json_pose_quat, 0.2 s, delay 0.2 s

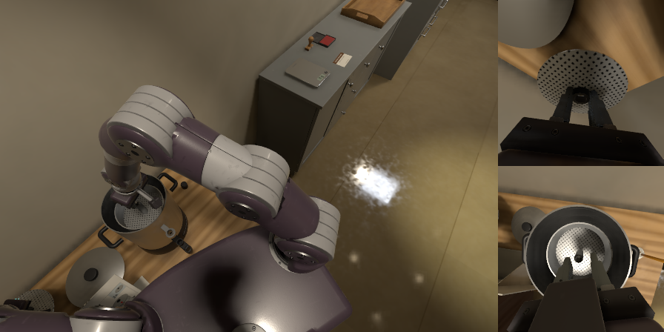R 426 140 299, 22 19 -96, 67 -75 0, 35. L 322 609 86, 19 31 -93, -85 53 0, 31. Base. Camera 2 -28 979, 45 -25 -86, -48 -88 0
{"right": {"position": [0.426, 0.140, 0.299], "rotation": [0.051, -0.924, -0.353, -0.140], "gripper": 0.035}, "left": {"position": [0.322, 0.609, 0.086], "rotation": [0.161, -0.477, 0.859, 0.090], "gripper": 0.031}, "base": [0.000, 0.000, 0.000]}

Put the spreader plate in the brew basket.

{"right": {"position": [0.449, 0.069, 0.330], "rotation": [0.041, -0.948, -0.280, -0.142], "gripper": 0.038}, "left": {"position": [0.352, 0.552, 0.164], "rotation": [0.157, -0.424, 0.889, 0.073], "gripper": 0.022}}
